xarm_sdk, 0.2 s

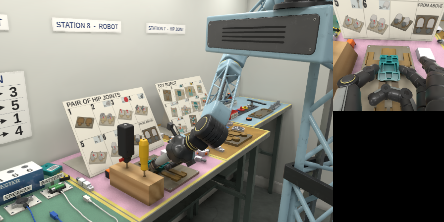R 480 206 44, 71 30 -64, 39 -92 0, 52, tips 0 -37 176, 30 90 178, 0 38 179, -30 -25 119. Camera -384 599 510, 87 -42 -27, -43 -90 1
arm.set_servo_cartesian([479.6, 206.3, 43.5, -179.8, -50.2, 22.7])
arm.set_gripper_position(292)
arm.move_thumb(0.0, -37.2, 176.1)
arm.move_index(30.3, 90.3, 178.1)
arm.move_middle(0.0, 38.4, 179.3)
arm.move_ring(-30.3, -25.2, 118.8)

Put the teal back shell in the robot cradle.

arm.set_servo_cartesian([479.0, 206.7, 38.8, -179.8, -50.2, 22.6])
arm.set_gripper_position(209)
arm.move_thumb(0.0, -26.0, 173.5)
arm.move_index(30.3, 90.1, 178.2)
arm.move_middle(0.0, 22.9, 176.2)
arm.move_ring(-30.3, -25.2, 118.6)
